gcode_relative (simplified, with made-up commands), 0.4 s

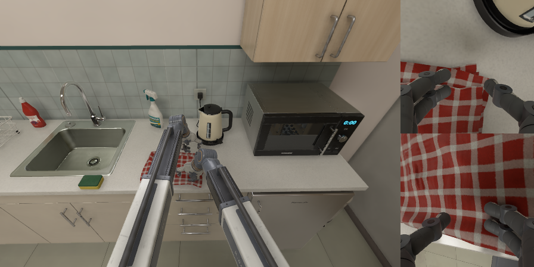R 579 179 32, 20 46 -87, 14 -89 -44, 42, tips 0 -30 145, 12 29 146, -12 29 146. L 754 170 62, 29 -22 -93, 16 -95 28, 41, tips 0 30 146, 12 -28 147, -12 -28 147. Camera 46 14 763, 76 13 -63, 16 -99 0

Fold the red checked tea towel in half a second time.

T1 G91 G1 X1.7 Y-1.5 Z2.7 A0.0 B0.0 C0.0 S43.8
T1 M100 (middle) 0.0 0.3 1.4
T2 G91 G1 X-0.5 Y5.5 Z0.9 A0.0 B0.0 C0.0 S41.7
